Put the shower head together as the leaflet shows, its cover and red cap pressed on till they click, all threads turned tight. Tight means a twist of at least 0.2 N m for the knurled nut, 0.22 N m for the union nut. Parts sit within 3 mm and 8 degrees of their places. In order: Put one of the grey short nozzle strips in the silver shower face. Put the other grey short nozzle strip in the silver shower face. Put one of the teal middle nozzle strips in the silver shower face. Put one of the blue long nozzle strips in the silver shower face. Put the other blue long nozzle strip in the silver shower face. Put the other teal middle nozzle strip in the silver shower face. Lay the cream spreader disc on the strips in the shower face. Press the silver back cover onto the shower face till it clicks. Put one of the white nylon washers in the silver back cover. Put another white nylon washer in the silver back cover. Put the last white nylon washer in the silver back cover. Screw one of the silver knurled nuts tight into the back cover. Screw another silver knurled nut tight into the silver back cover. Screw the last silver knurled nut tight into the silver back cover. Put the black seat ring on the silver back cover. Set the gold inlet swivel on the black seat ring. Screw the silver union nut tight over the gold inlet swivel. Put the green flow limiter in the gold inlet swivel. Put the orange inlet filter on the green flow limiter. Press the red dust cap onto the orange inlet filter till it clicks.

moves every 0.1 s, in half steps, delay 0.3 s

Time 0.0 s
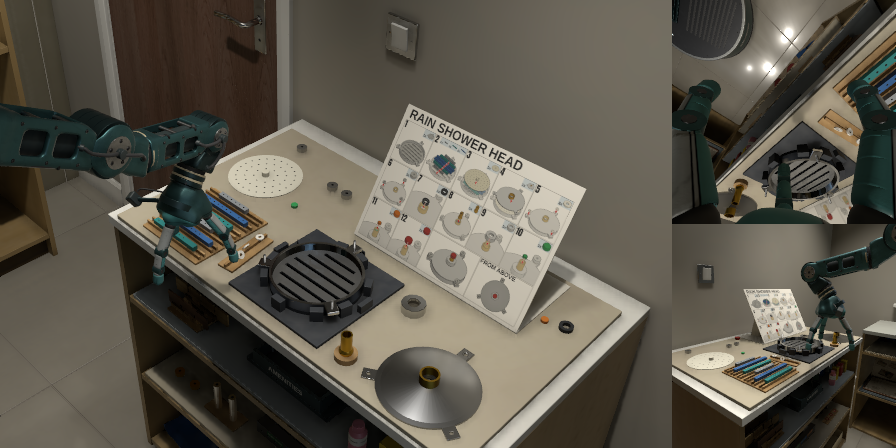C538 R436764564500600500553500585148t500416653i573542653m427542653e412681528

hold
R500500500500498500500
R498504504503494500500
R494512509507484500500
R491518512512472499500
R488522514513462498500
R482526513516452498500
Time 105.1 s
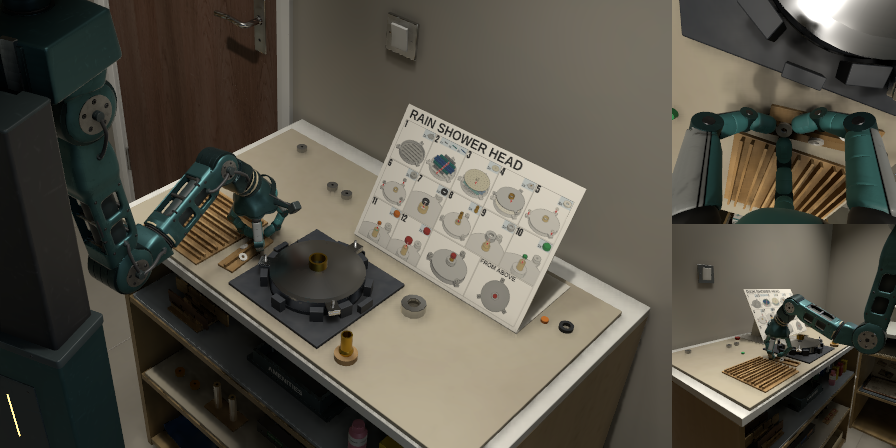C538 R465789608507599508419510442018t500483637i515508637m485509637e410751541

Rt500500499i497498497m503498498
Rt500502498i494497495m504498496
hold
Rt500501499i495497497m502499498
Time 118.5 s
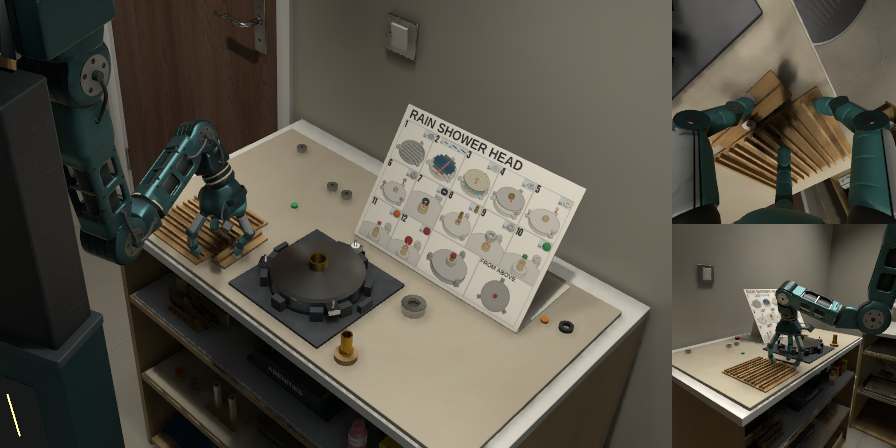C538 R444783598484599506407483532077t500454652i541524653m459524653e408736542

R515504486
R515504486t500497501
R511492492
R504476502
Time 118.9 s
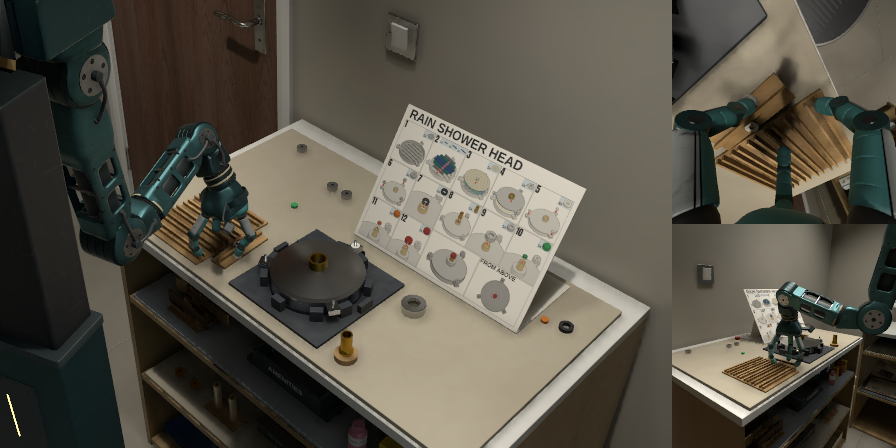C538 R445783597484599506407483531076t500455652i541524653m459524653e408736542

R498480524t500500499
R496494541
R497510532
R498520511
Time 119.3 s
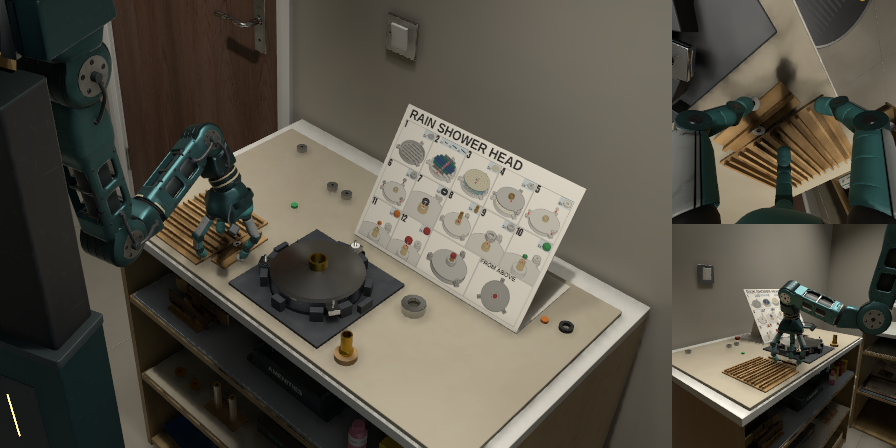C538 R447781597484598506407483532078t500452653i541524653m459524653e409736543

R500516500
R499506498
R495500504
R490500510
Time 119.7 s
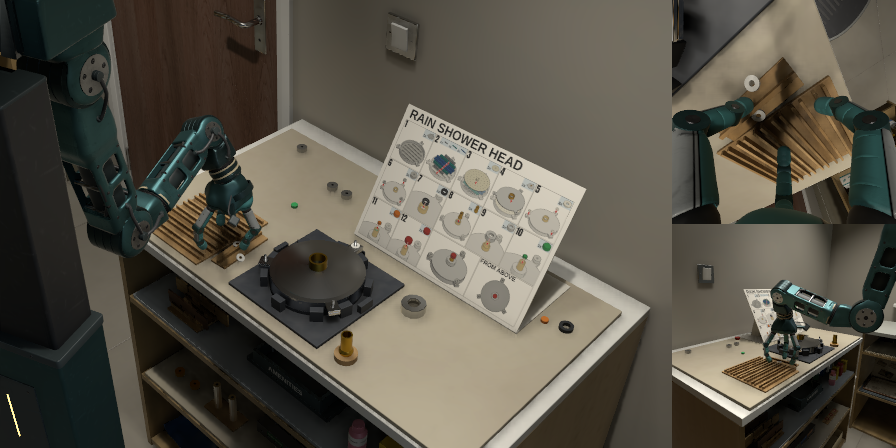C538 R447783602484598505407483532078t500453652i541524653m459524653e410735546

R487500512
R487500512
R487500510
R486500511t500502501
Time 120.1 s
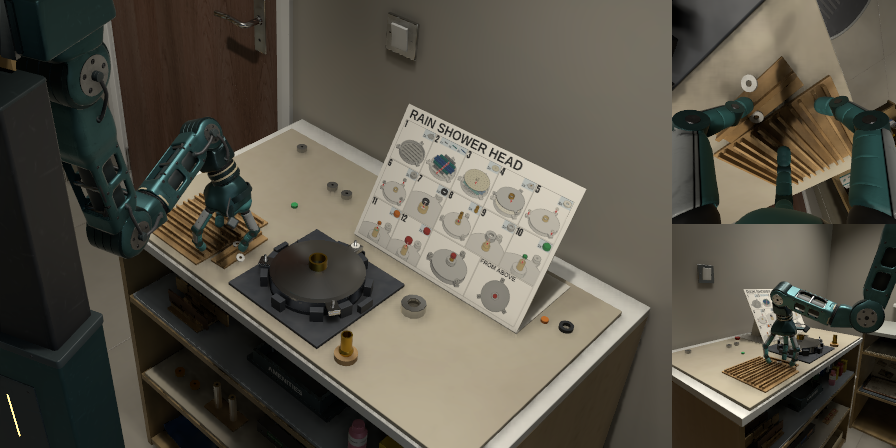C538 R445784603484598506407483532078t500452652i541524653m459524653e410735547

R486500511
R487496510
R494482505t500503500
R502470499
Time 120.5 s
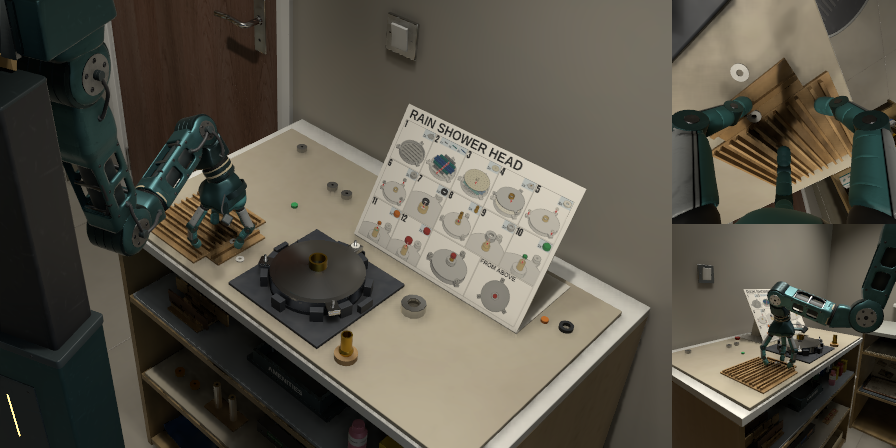C538 R442784605484599506407483532079t500451653i541524653m459524653e410735548

R503478498
R502492499t500500499
hold
Rt500499500
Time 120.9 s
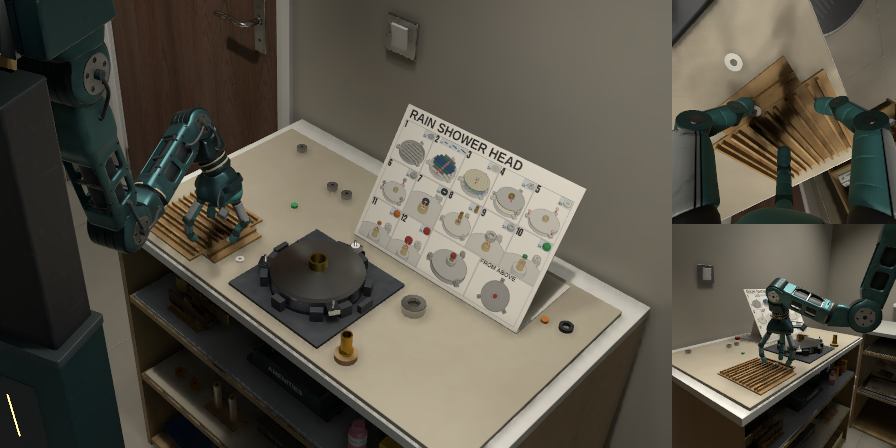C538 R441779606484598506407483532077t500454653i541524653m459524653e410735549

hold
hold
R503510498
R505520496
R505522496
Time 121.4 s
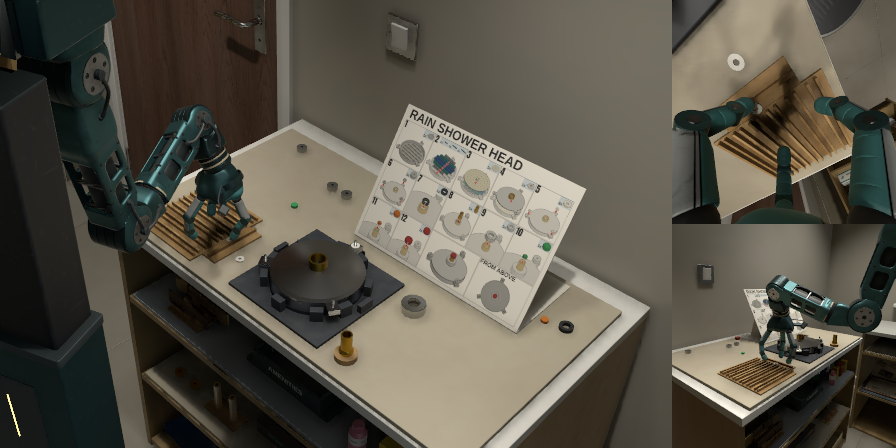C538 R441779606484598506407483532078t500453653i541524653m459524653e410735549

R502518499
R494510505
R487502510
R487500512
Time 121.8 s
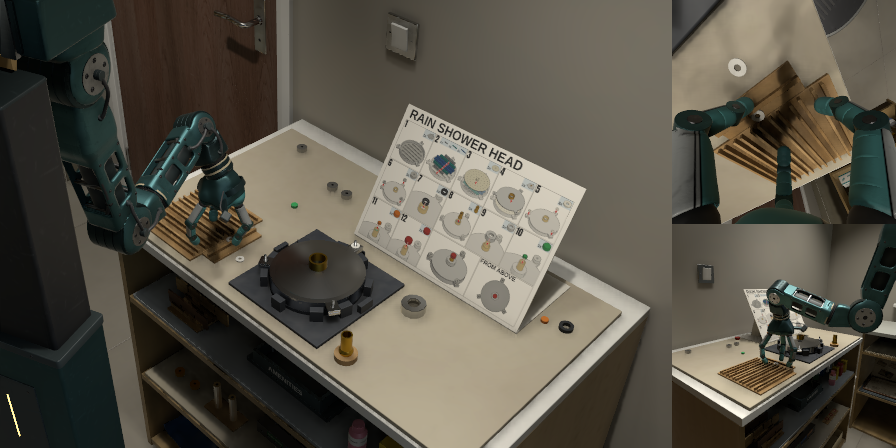C538 R442783606484598506407483532078t500453653i541524653m459524653e410735548

R488498511
R494490505
R498482501t500502500
R502480499
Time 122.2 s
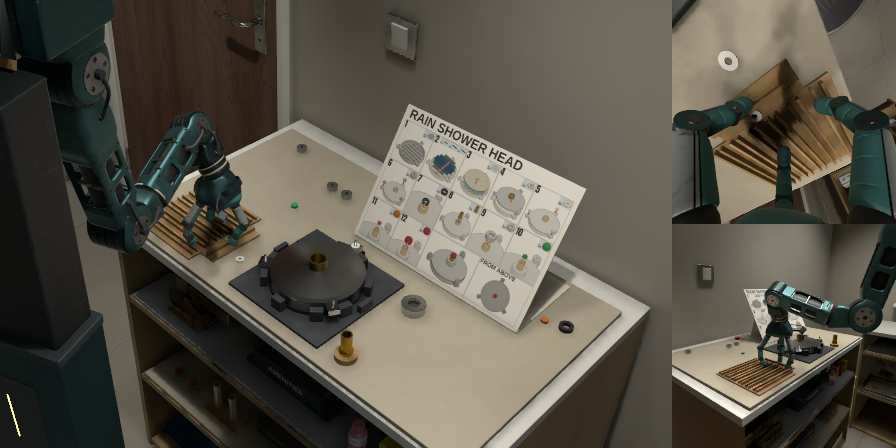C538 R440783608484599506407483532078t500452653i541524653m459524653e410735549

R503482498
R503490498
R502496499
hold
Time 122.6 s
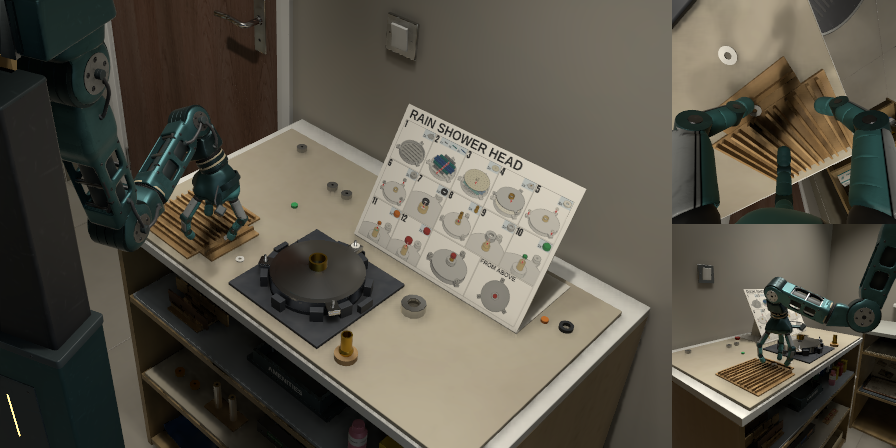C538 R440780607484598506407483532077t500453653i541524653m459524653e410735550

hold
R508500494500486497500t500503499i497499500m502499500
R516500488502472493500t500508492i493496492m507496492
R518500484504464492500t500512487i489494487m510494487
R518500481502464493500t500512486i489494485m511494485
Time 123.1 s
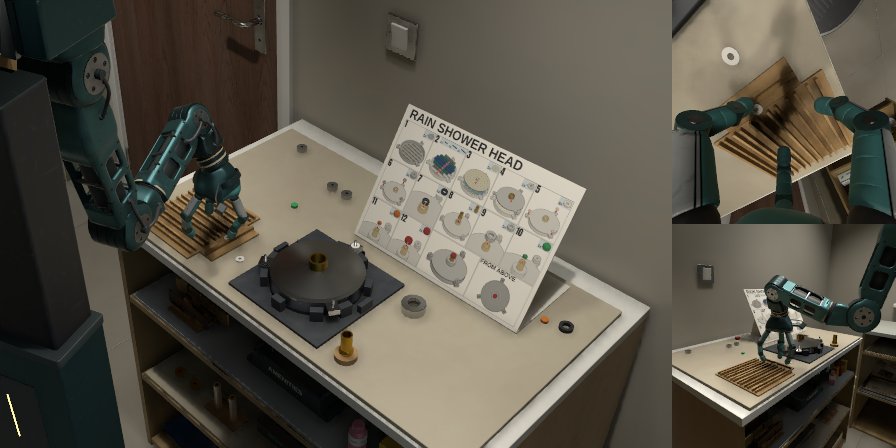C538 R440779607484599506406483530077t500453653i541524653m459524653e410735549

R520500483502464493500t500511491i491495491m510494491
R520500483502462493500i491495496m510494496
R520500483504462492500i491495499m509495499
R518500484502464493500t500502499i495497499m505497499
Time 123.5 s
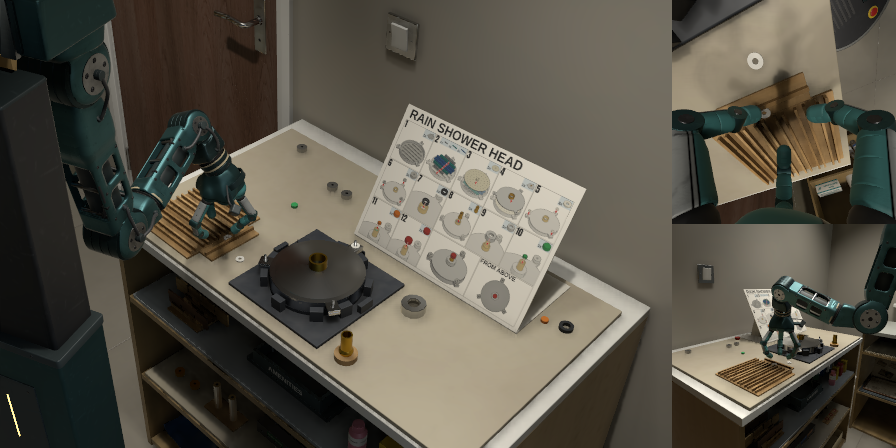C538 R444779604488599504401488504049t500467639i528516639m471517639e408736543

R518500484501464492500t500504499i496497499m504498499
R520500483501462492500t500506500
R518500481500462493500t500504499i496498498m503498498
R520500483500462493500t500511494i486492490m514492490
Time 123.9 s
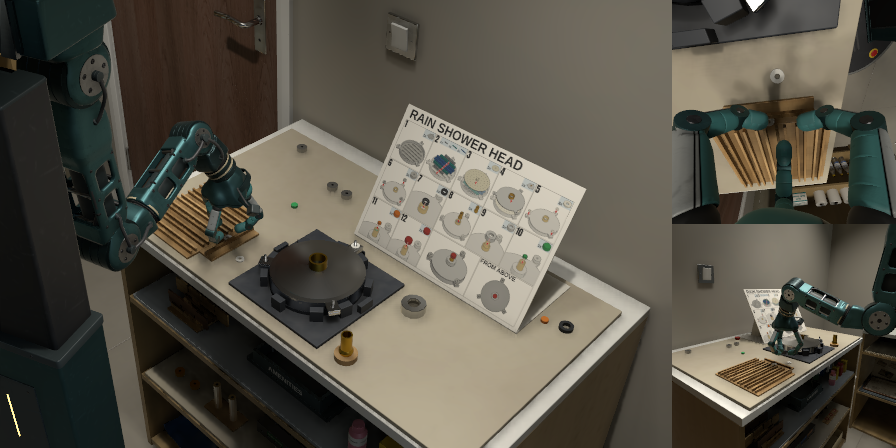C538 R449779600492600502403493476032t500473636i520512637m480511637e406737537

R520504483501462494500t500502500i500500501m500500501
R518506484499466496500t500506497i492495496m508495496
R513514488499474496500t500496503i507504505m493504505
R508520491499484496500t500497502
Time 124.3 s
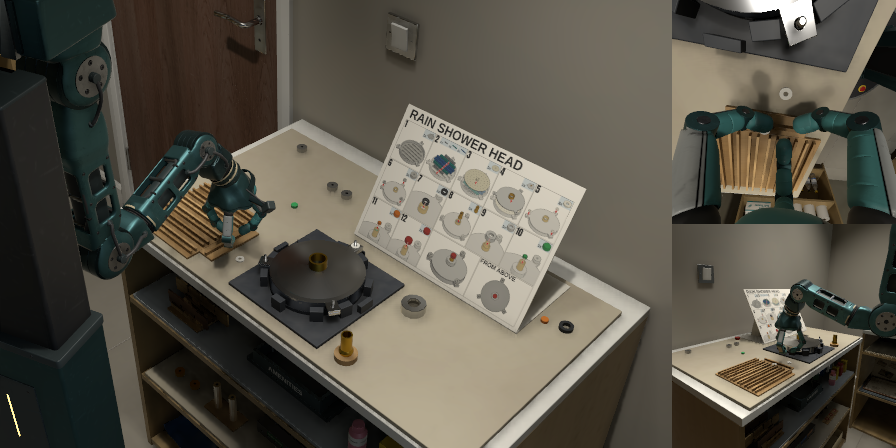C538 R453779596497600501414498448014t500482633i512507632m488507632e404737533

R504516495499492498500
hold
hold
hold
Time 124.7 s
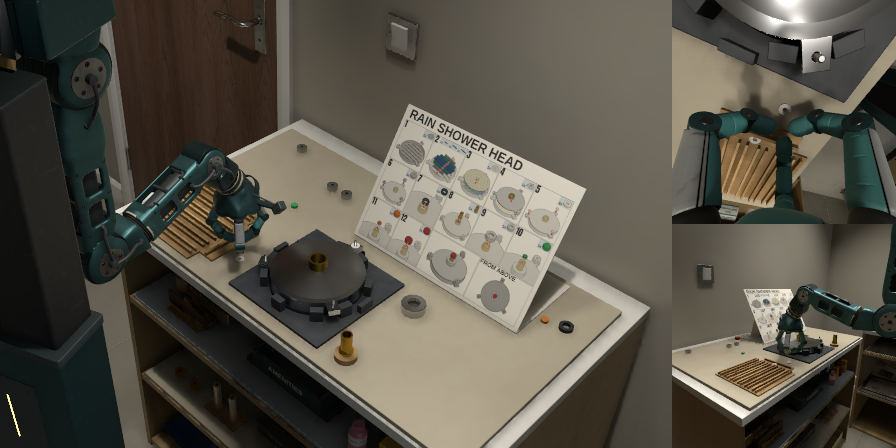C538 R456783593500600500425500434023t500480636i517510636m483510636e402737531

R500512500
R500524500
R500532500
R500534500
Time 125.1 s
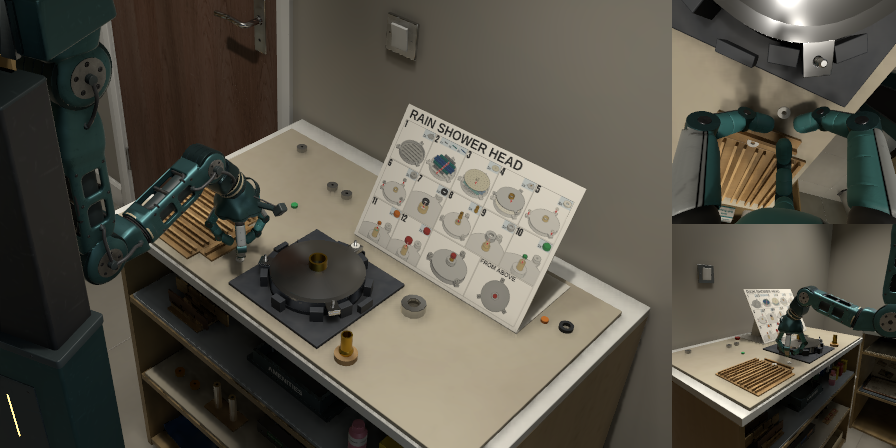C538 R456785593500600500425500434024t500479636i518510636m482510636e402737531

R500528500
R500518500
hold
hold
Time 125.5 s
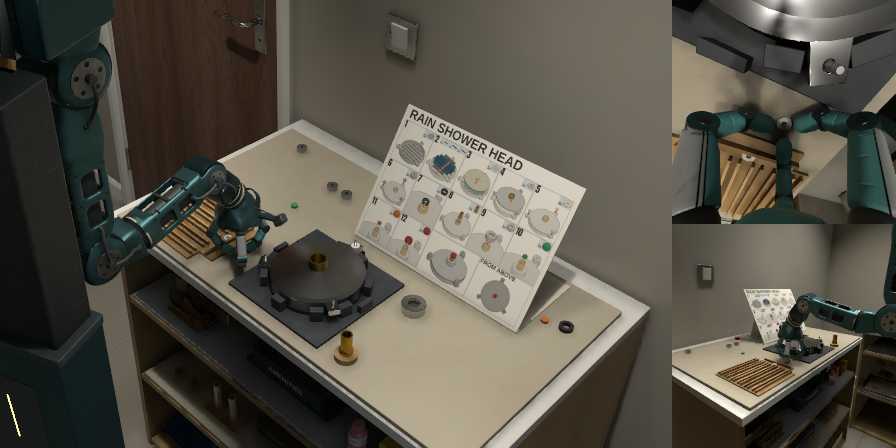C538 R456790594500600500425500434025t500479636i518510636m482510636e402737530

hold
Rt500503500i498499500m502499500
Rt500506500i496498500m504498500
hold
Rt500504500i496498500m504498500
Rt500504500i496498500m504498500
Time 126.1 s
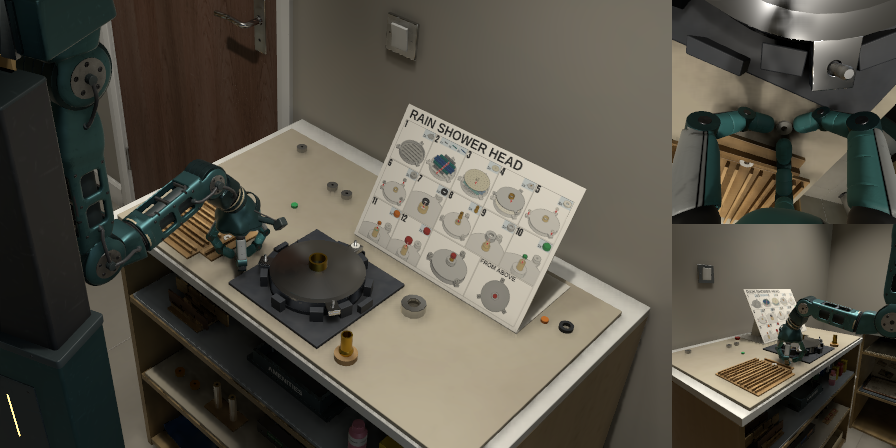C538 R456791594500600500425500434021t500482636i516509636m484509636e402737530

Ri496498500m504498500
Rt500504500i496498500m504498500
Rt500500499i498499498m502499498
Rt500502497i495497495m505497495
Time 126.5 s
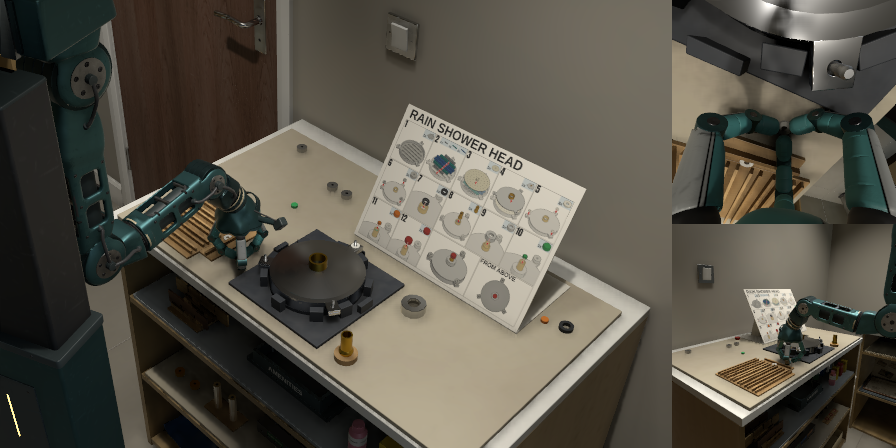C538 R456791594500600500425500434012t500486636i513507637m487507637e402737530

R500502500
Ri495497497m504498497
hold
hold
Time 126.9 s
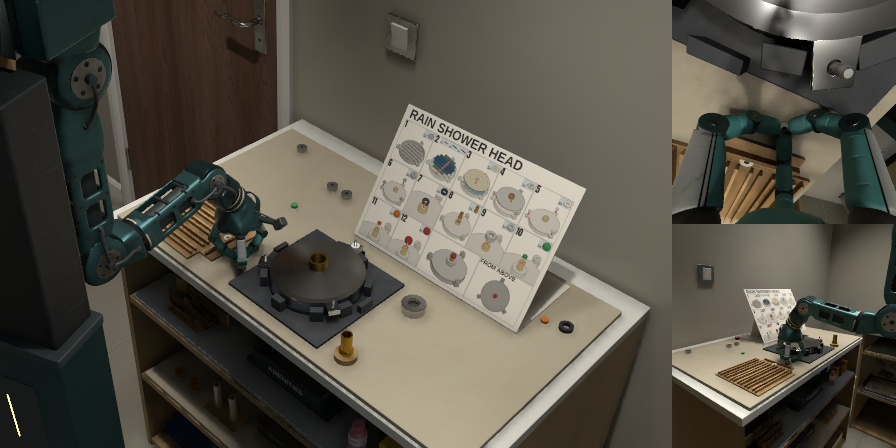C538 R456791594500600500425500434012t500486636i513507637m487507636e402737530

R500484500
R503466498500502500500
R518454487500512500500
R532448473500524500500
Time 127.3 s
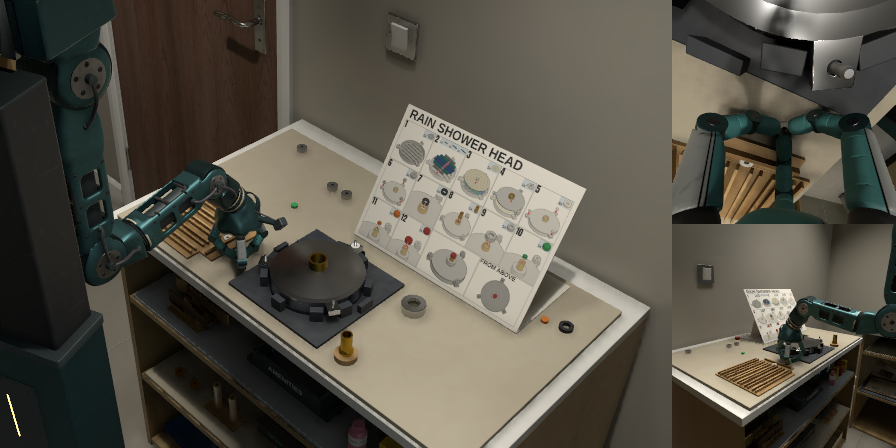C538 R456791593500600500425500434012t500486636i512507637m487507636e402737530

R540450467500532500500
R544456465501534502500
R544462465501534502500
R542470466500532500500
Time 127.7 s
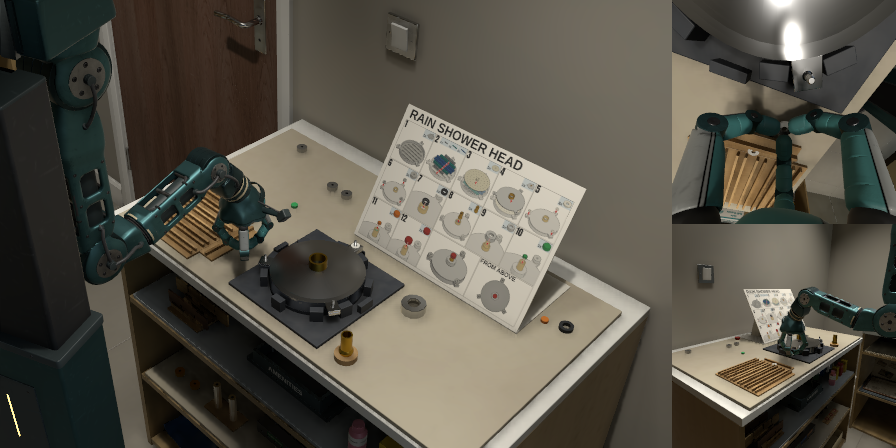C538 R461781590500600500417500444012t500486636i512507637m487507636e403737532

R528494477499520498500
R513516490497508500500
R503516498498502501500
R500506500
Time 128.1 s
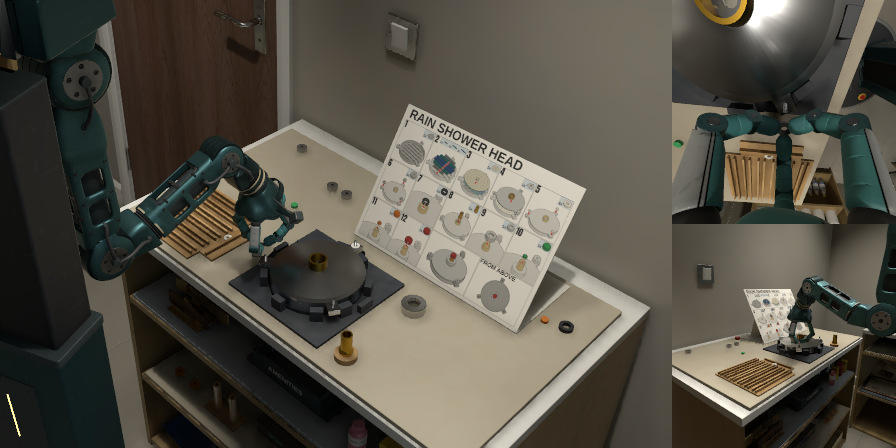C538 R470773582500600502406500466012t500486636i512507637m487507636e406737534

hold
hold
R500504500499500498500
R500508500
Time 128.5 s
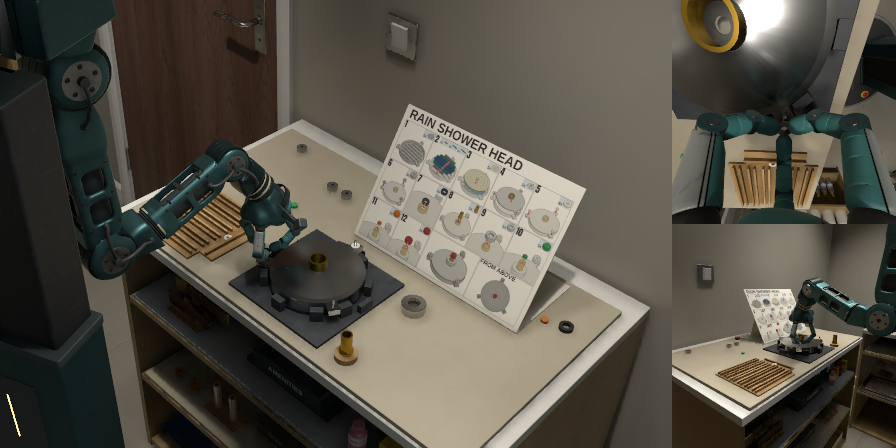C538 R471776581499600501405499467012t500486636i512507637m487507636e406737534

R498508501
R500506503
R498504501t500502499i495497496
R499500498
